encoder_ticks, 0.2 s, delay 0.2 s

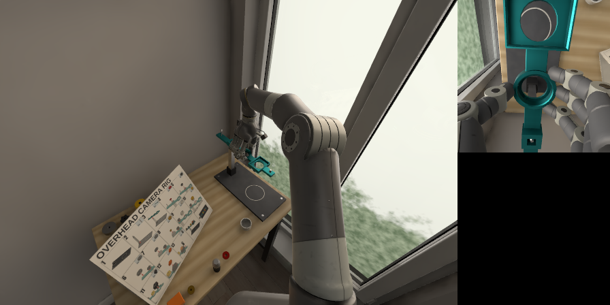R joints 1 43 20 66 -37 86 -143, 724 127 243, 0 3 -100, -71 71 2, 59, tips 0 -40 175, 30 29 178, 0 42 178, -30 26 178. Torso joints 733. Base. Camera 24 162 831, 76 5 -65, 7 -100 0
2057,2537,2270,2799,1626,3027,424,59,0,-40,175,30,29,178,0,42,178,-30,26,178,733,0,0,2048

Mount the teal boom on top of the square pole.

2058,2543,2270,2807,1629,3011,433,44,0,3,158,30,5,170,0,16,172,-30,5,171,733,0,0,2048
